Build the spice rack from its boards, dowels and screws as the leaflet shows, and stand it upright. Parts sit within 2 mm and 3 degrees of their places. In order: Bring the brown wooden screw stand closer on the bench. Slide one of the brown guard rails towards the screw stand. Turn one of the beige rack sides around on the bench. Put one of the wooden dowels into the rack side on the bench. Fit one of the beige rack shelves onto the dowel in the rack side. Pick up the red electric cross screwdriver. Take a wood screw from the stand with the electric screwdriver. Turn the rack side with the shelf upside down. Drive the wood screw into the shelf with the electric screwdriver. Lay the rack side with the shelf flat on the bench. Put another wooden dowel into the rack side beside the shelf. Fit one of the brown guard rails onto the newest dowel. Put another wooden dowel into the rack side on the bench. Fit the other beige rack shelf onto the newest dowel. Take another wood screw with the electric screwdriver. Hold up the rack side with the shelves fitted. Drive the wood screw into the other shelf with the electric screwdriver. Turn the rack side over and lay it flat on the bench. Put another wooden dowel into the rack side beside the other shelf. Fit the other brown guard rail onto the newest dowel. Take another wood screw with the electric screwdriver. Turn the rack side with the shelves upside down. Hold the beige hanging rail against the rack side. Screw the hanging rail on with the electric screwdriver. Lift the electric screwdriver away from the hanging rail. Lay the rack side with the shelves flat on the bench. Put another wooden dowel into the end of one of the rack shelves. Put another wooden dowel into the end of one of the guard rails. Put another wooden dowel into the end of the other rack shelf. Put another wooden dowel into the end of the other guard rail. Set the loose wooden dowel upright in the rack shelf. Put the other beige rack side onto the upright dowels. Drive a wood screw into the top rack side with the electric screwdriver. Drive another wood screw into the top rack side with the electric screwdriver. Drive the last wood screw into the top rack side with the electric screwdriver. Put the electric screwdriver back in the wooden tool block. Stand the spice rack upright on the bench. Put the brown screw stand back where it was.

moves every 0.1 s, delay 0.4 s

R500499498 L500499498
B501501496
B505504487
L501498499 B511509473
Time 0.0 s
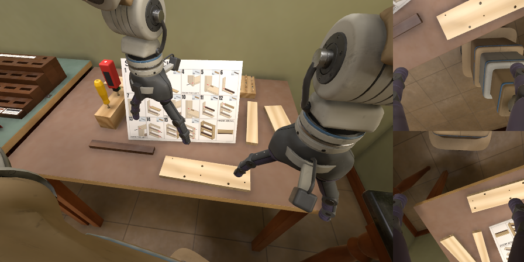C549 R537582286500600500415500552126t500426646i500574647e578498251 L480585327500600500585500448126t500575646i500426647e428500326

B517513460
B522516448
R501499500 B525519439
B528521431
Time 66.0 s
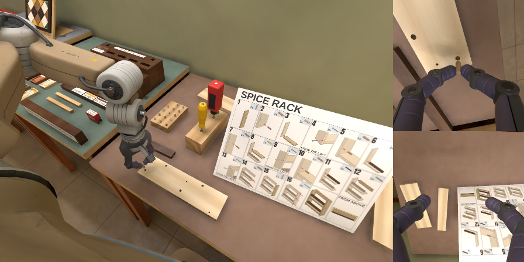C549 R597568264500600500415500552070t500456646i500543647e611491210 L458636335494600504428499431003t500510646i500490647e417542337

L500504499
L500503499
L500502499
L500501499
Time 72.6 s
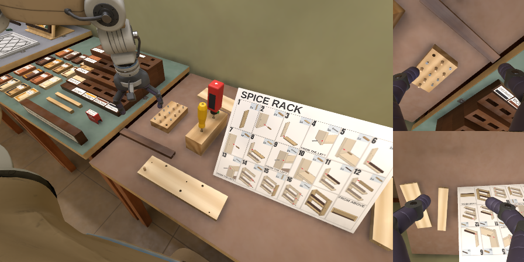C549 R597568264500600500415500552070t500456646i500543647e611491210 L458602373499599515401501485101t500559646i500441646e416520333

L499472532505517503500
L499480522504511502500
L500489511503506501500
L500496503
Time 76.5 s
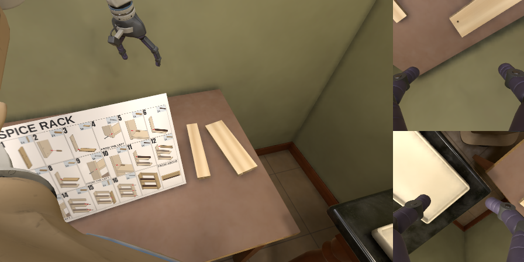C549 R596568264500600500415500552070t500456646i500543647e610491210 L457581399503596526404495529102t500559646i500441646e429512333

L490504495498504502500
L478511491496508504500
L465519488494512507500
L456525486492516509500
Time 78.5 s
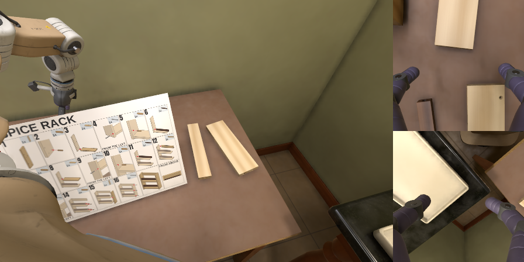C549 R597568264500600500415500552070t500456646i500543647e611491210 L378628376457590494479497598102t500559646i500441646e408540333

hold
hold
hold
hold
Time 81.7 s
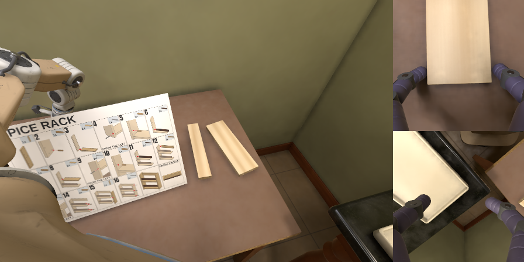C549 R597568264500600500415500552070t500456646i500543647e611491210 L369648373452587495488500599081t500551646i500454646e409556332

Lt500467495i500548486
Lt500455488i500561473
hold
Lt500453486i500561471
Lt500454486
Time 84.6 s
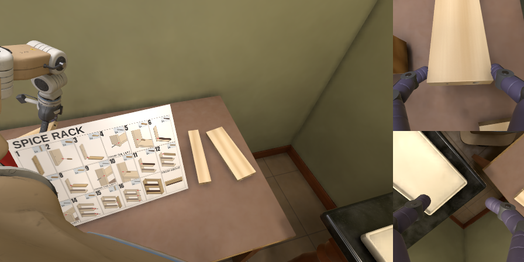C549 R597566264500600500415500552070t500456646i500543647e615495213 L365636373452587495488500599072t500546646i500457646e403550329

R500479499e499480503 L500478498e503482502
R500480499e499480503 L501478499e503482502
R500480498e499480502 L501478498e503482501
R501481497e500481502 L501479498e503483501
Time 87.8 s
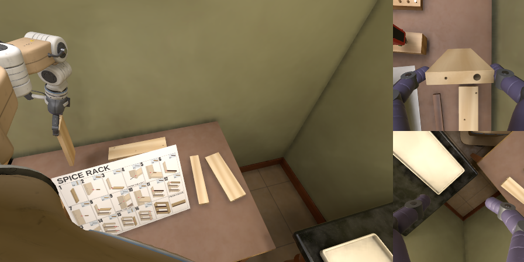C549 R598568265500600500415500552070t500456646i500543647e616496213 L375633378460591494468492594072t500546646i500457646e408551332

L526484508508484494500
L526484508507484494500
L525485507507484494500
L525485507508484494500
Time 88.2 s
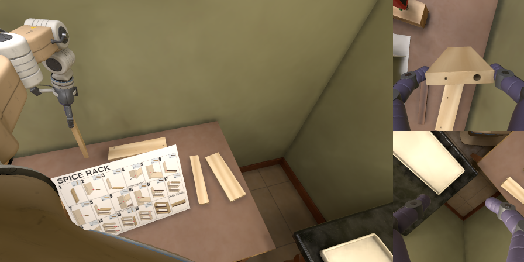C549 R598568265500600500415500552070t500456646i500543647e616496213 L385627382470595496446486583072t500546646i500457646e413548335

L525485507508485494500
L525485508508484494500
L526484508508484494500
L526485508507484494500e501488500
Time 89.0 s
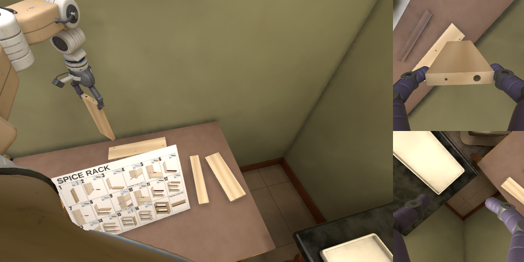C549 R598568265500600500415500552070t500456646i500543647e616496213 L407616392486599507412485544072t500546646i500457646e413538335

L525485508507485493500e503493500
L523486508507486494500e503494500
L519488506506488495500e504494501
L516489504505490496500
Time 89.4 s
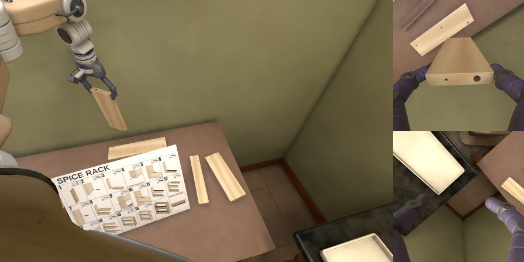C549 R598568265500600500415500552070t500456646i500543647e615496213 L418611397492599516403489521072t500546646i500457646e412533334

L512492502504492497500
L509494501503495498500
L506495500502497498500
L503496499
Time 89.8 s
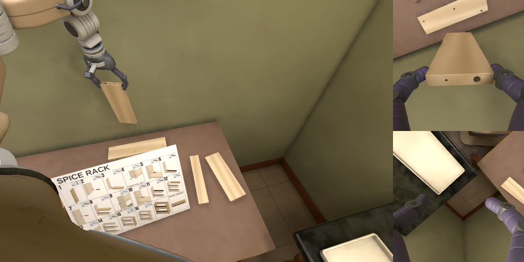C549 R598568265500600500415500552070t500456646i500543647e615496213 L427606400496597523400496502072t500546646i500457646e412531334

L501497498501499500500
hold
hold
hold
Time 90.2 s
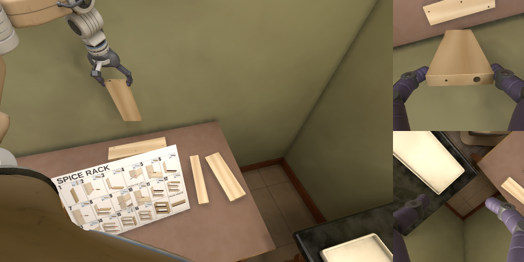C549 R598568265500600500415500552070t500456646i500543647e615496213 L429605401498597525400498497072t500546646i500457646e412531334

hold
hold
hold
L500497497
hold
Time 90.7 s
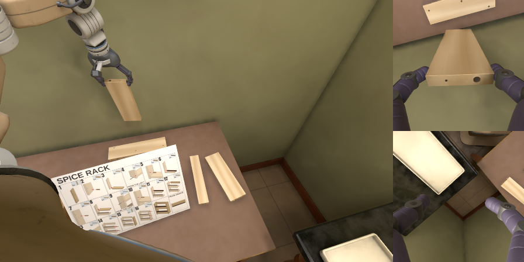C549 R598568265500600500415500552070t500456646i500543647e615496213 L429605401497597526400498496072t500546646i500457646e412531334

hold
hold
B499500502
B498500510
L500498497 B495500522
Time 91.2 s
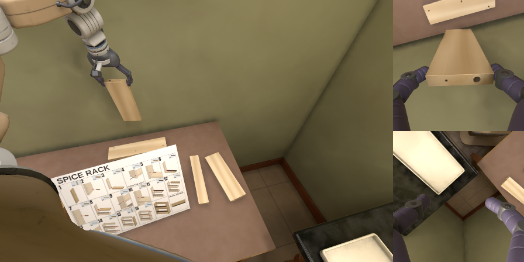C549 R598568265500600500415500552070t500456646i500543647e615496213 L429605401497597526400498496072t500546646i500457646e412531334

B492500534
B489500544
B487500553
B485499563
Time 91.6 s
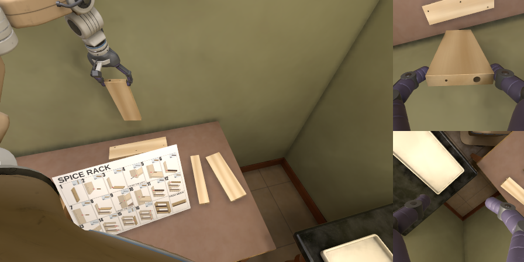C549 R598568265500600500415500552070t500456646i500543647e615496214 L429605401497597526400498496072t500546646i500457646e410531332

B483499569
B482499574
B482499577
B481499580
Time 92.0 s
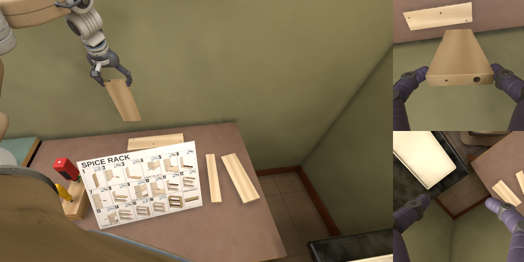C549 R597568265500600500415500552070t500456646i500543647e615496215 L429605401497597526400498496072t500546646i500457646e408531330

B481500579
B481500578
B482499574
B484499568
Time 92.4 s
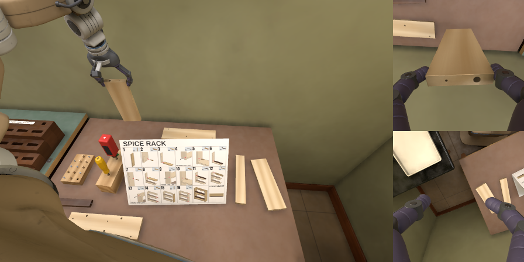C549 R598568265500600500415500552070t500456646i500543647e615496216 L429605401497597526400498496072t500546646i500457646e408531330

B486499560
B487500553
B489500542
B493500530
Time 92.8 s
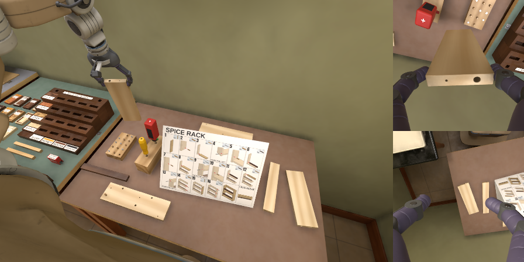C549 R598568265500600500415500552070t500456646i500543647e616496215 L429605401497597526400498496072t500546646i500457646e410531331

B496500520
B498500508
hold
hold
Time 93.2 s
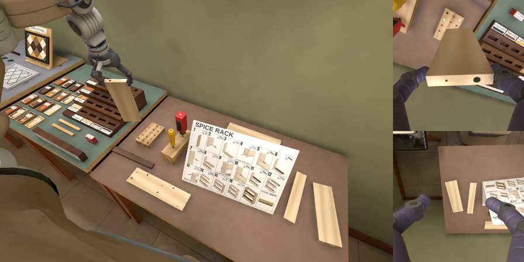C549 R598568265500600500415500552070t500456646i500543647e616496215 L429605401497597526400498496072t500546646i500457646e411531333

hold
hold
L500498497
L501499496500499500500
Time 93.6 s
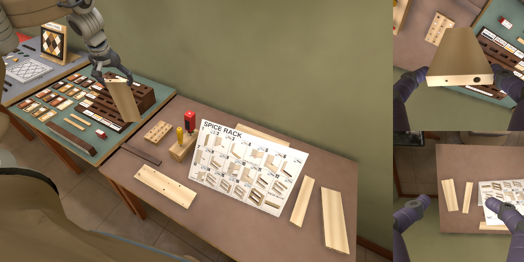C549 R598568265500600500415500552070t500456646i500543647e615496213 L429605401497597526400498496072t500546646i500457646e412531334

L502501494499496499500
L503502492499494499500
L504504488498492499500
L504507485498490498500e501500501
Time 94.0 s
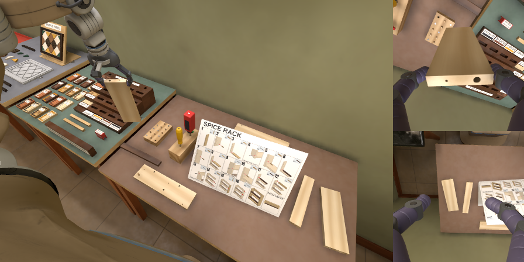C549 R598568265500600500415500552070t500456646i500543647e615496213 L429605401497597526400498496072t500546646i500457646e412531334

L505510483497488497500e500501500
L505511481496486497500
L506513479496484497500
L506514478496483497500
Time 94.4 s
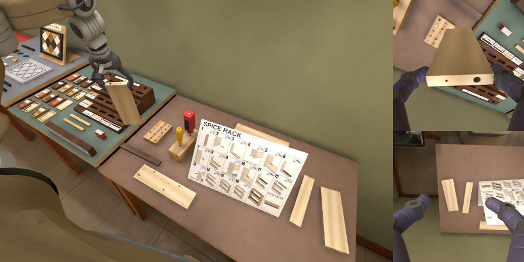C549 R598568265500600500415500552070t500456646i500543647e615496213 L430608398496597523401499486072t500546646i500457646e411532334

L506514478495483497500
L507513478495484496500e501502501
L506513478496484496500e499503500
L506514477496483496500e499506500
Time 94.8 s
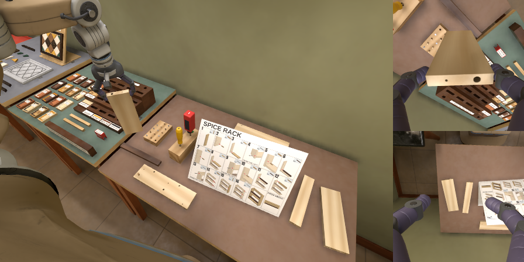C549 R598568265500600500415500552070t500456646i500543647e615496213 L432614390496599517407502465072t500546646i500457646e409534333

L506514478495483497500e498508500
L506514479495483497500e498507500
L506513479496484497500
L505511481496485497500
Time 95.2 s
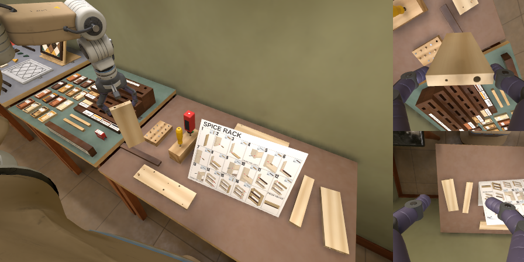C549 R598568265500600500415500552070t500456646i500543647e615496213 L435621381498600509418503442072t500546646i500457646e408536333

L504509483497487497500
L504508485497490497500
L503506488498492498500
L502503492498494499500
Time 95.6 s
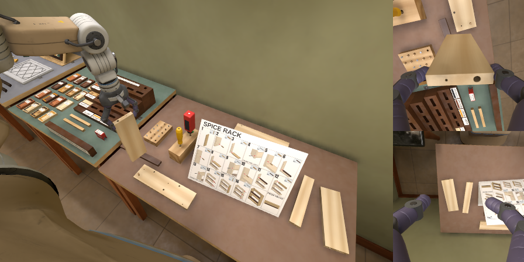C549 R598568265500600500415500552070t500456646i500543647e615496214 L437628373500600502435502424072t500546646i500457646e406540332

L502500495499497499500
L502499496
hold
hold
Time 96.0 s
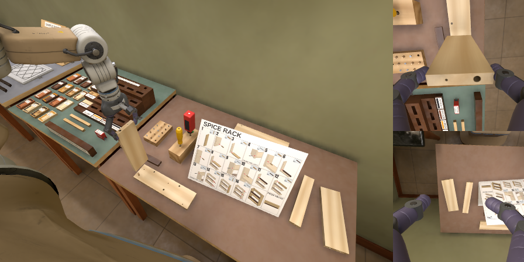C549 R598568265500600500415500552070t500456646i500543647e615496214 L439632368504600498447501415072t500546646i500457646e404542331

L500498498500499500500
hold
hold
hold
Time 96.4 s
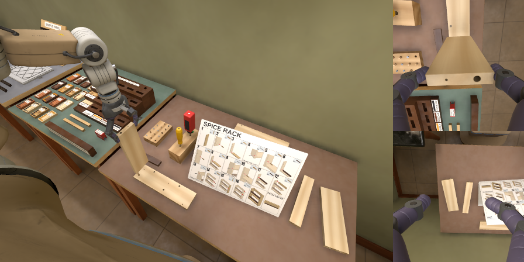C549 R598568265500600500415500552070t500456646i500543647e615496214 L439633367504600498448500414072t500546646i500457646e404542331

hold
hold
L500497499
hold
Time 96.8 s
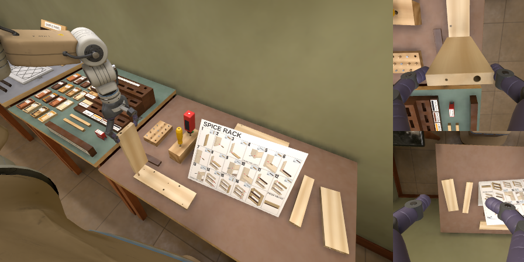C549 R598568265500600500415500552070t500456646i500543647e615496214 L439633367504600498449500414072t500546646i500457646e404542331

L500498498
hold
hold
L500498498
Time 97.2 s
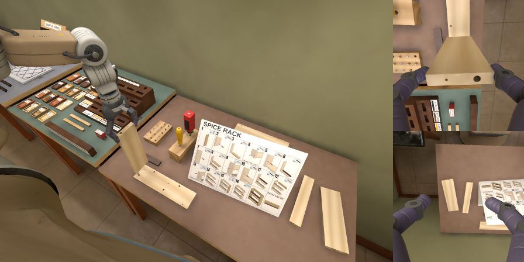C549 R598568265500600500415500552070t500456646i500543647e615496214 L439633367504600498449500414072t500546646i500457646e404542331

L500500498
L499503499501500501500
L499506499
L499508499501500502500
L499509499
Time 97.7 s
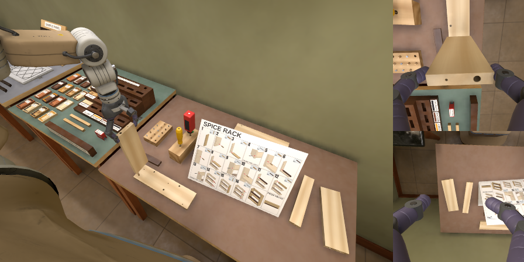C549 R598568265500600500415500552070t500456646i500543647e615496214 L439633367504600498449500414072t500546646i500457646e404542331

L499508499
L499506499501500501500
L499503499
L499500498
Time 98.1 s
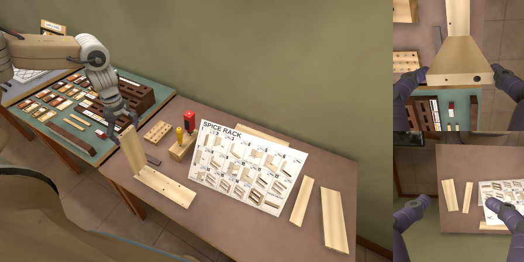C549 R598568265500600500415500552070t500456646i500543647e615496214 L438638367502600499449500414072t500546646i500457646e405544332

L500499498
hold
hold
hold
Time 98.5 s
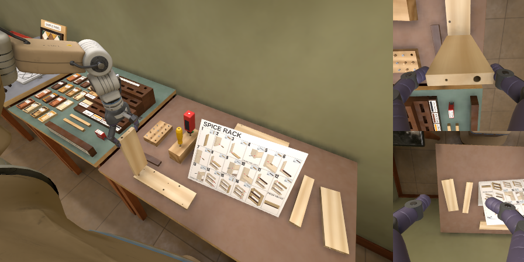C549 R598568265500600500415500552070t500456646i500543647e615496214 L438640368501600499449500414072t500546646i500457646e406545332

hold
L499498498
L499498499
L499499499
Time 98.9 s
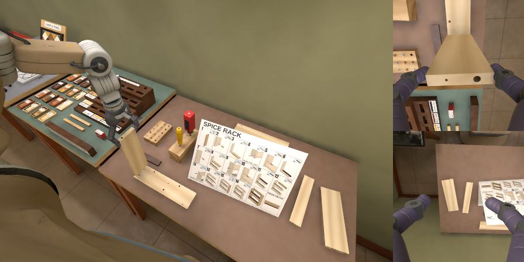C549 R598568265500600500415500552070t500456646i500543647e615496214 L438640368501600499449500414072t500546646i500457646e406545332

hold
hold
L500498498
hold
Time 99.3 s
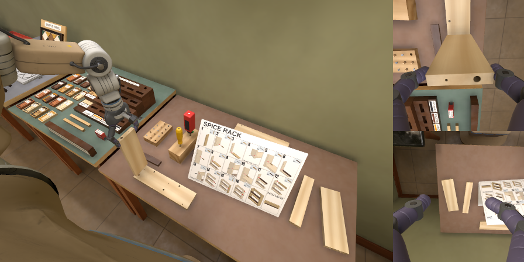C549 R598568265500600500415500552070t500456646i500543647e615496214 L437641368501600499449500414072t500546646i500457646e406545332

hold
hold
hold
L500498499
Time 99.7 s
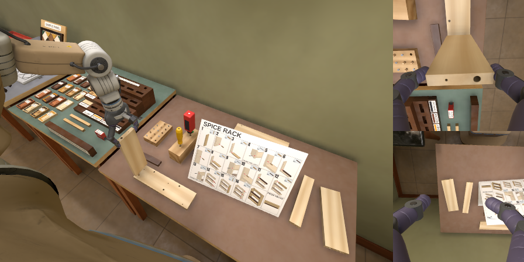C549 R598568265500600500415500552070t500456646i500543647e615496214 L437641368501600499449500414072t500546646i500457646e405545332

L500499499
L500499499
L500500499
L500501498
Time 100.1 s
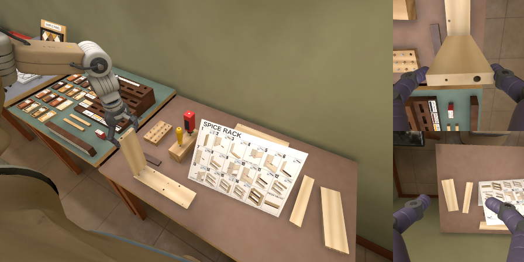C549 R598568265500600500415500552070t500456646i500543647e615496214 L437641368501600499449500414072t500546646i500457646e406545332

L500502498
L500502498
L500502498
L500502498
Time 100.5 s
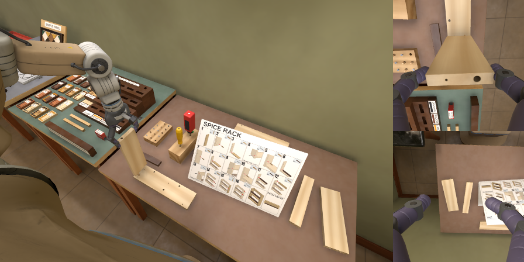C549 R598568265500600500415500552070t500456646i500543647e615496214 L437642368501600499449500414072t500546646i500457646e406545332

L500502499
hold
L500500498
hold
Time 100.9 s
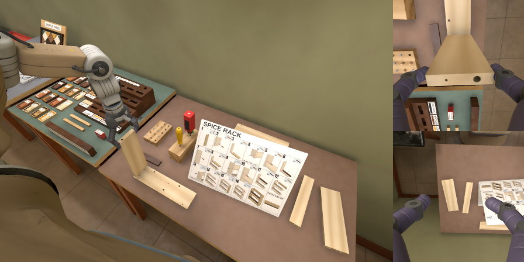C549 R598568265500600500415500552070t500456646i500543647e615496214 L437644368501600499449500414072t500546646i500457646e406546332

hold
L500498499
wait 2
L500498498
hold
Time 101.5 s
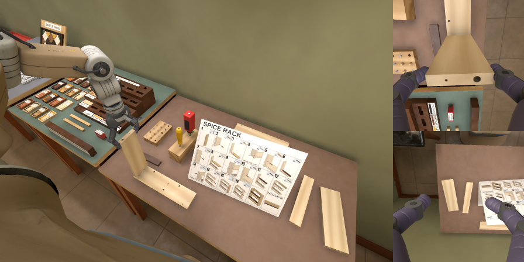C549 R598568265500600500415500552070t500456646i500543647e615496214 L437644368501600499449500414072t500546646i500457646e406546332

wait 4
Lt500476497i500536492
Lt500499500i500500501
Lt500502500i500498500
Lt500504500i500497500
Lt500506500i500494500
Lt500506500i500494500
Lt500502500
Lt500499500i500499500
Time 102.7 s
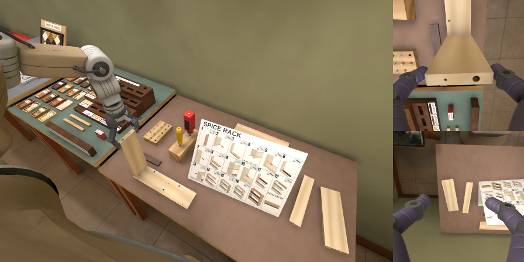C549 R598568265500600500415500552070t500456646i500543647e615496214 L437644368501600500449500414078t500549646i500454647e406546332

hold
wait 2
L500510497500500501500
L499521497501500502500
L498524497
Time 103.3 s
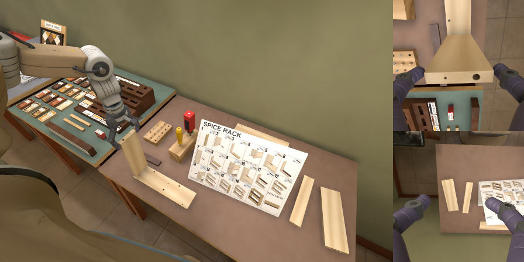C549 R598568265500600500415500552070t500456646i500543647e615496214 L437644368501600499449500414086t500552646i500449647e406546332

L499521498
L500512498
hold
hold
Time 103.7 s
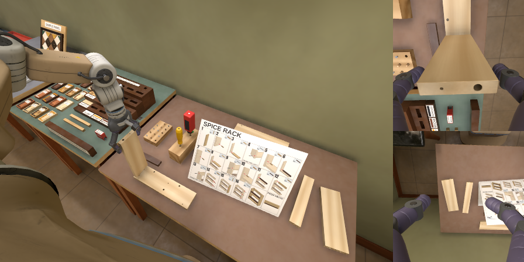C549 R598568265500600500415500552070t500456646i500543647e615496214 L437651368500600500449500414086t500552646i500449647e409550333

hold
hold
hold
hold
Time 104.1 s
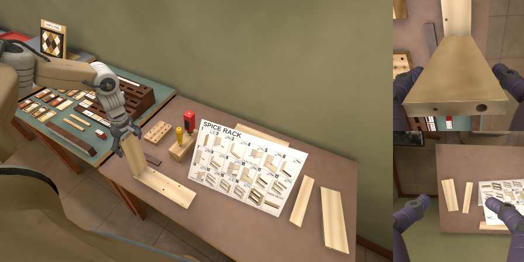C549 R598568265500600500415500552070t500456646i500543647e615496214 L436655368500600500449500414086t500552646i500449647e409551333

L501498499
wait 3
L500502499
L500505499
L500506498
L500506497
L500506498
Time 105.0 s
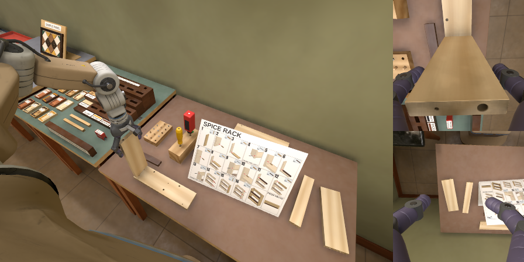C549 R598568265500600500415500552070t500456646i500543647e615496214 L437655368500600500449500414086t500552646i500449647e410552334

L500507498
L499509498
L499510498t500499501
L499511498t500498501
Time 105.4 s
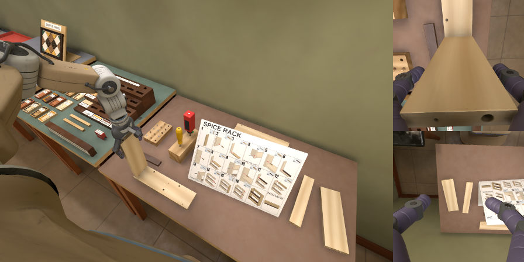C549 R598568265500600500415500552070t500456646i500543647e615496214 L437658368500600500449500414087t500552646i500448647e411553334

L499512498i500503500
Lt500496501i500504501
Lt500491501i500511501
Lt500492501
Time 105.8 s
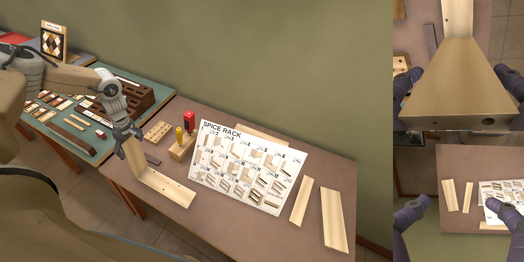C549 R598568265500600500415500552070t500456646i500543647e615496215 L437660369500600500449500414091t500554646i500447646e412555335

hold
L498506498t500496501i500506501
L498498498t500499500i500501500
L498488498t500502500i500497500
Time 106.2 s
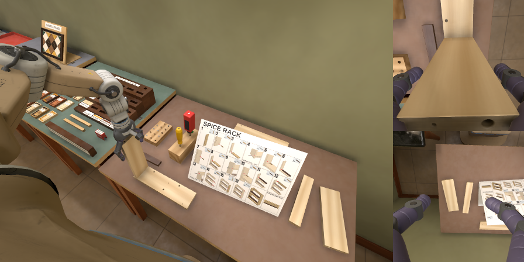C549 R598568266500600500415500552070t500456646i500543647e615496215 L437661369500600500449500414087t500552646i500448646e412555335

L499473498t500505500i500494500
L500460497t500508500i500490500
L501456497e490480496
L501459497t500504500e494481498
